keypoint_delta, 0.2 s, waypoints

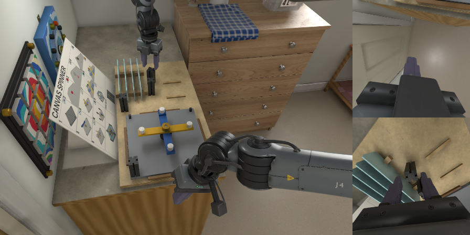R -87 648 890, 0 100 0, 94 0 -33, 45. L 28 607 266, -37 93 -7, 91 37 18, 0. Base. Camera 1572, 3 74 67, 100 -4 0

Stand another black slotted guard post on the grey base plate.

R500510500 L499500501502500500502500500 B500500500
